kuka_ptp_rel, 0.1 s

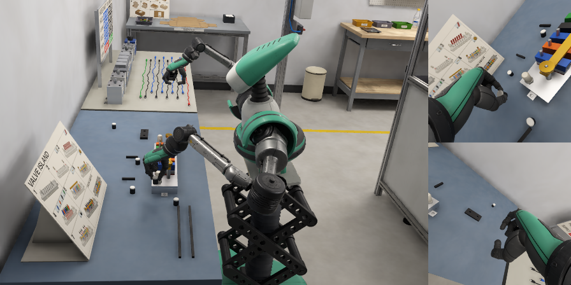R joints 116 105 -72 123 94 -86 19, 379 -418 224, 0 1 -100, 100 0 0, 16, tips 17 25 106, 17 68 108, 7 44 74, -10 40 66, -21 39 59. L joints 54 79 -33 132 76 -71 28, 449 233 107, 1 -1 -100, -93 36 -1, 2, tips 18 -35 124, 16 -59 125, 7 -45 62, -10 -43 56, -22 -41 51. Torso joints 213. Base. Camera 421 1564 897, -11 -89 -44, -99 9 7

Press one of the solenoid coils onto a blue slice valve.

R: GRIP(15.9)
L: PTP_REL {A1 3.55, A2 -5.91, A3 -2.29, A4 0.48, A5 -2.94, A6 -5.06, A7 3.99}
L: GRIP(0.0)
L: SET_little({little_x -0.5, little_y -1.3, little_z -0.7})
